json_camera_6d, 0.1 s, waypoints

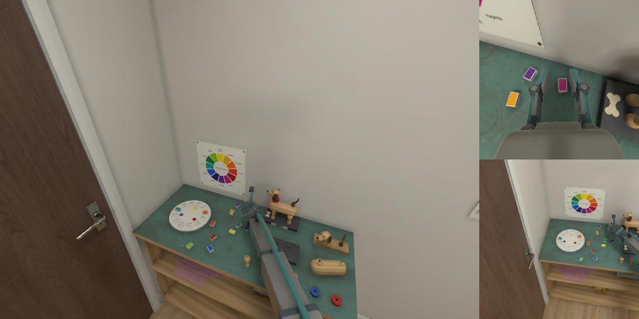R 61 253 1208, 4 5 100, 100 3 -4, 36. Base. Camera 894, 0 -86 -51
{"arm": {"position": [0.061, 0.253, 1.208], "rotation": [0.030, -0.999, 0.044, 0.999, 0.028, -0.044], "gripper": 0.036}, "base": [0.000, 0.000, 0.000]}

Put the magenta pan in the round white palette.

{"arm": {"position": [0.068, 0.259, 1.213], "rotation": [0.029, -0.999, 0.039, 0.999, 0.027, -0.043], "gripper": 0.036}, "base": [0.000, 0.000, 0.000]}
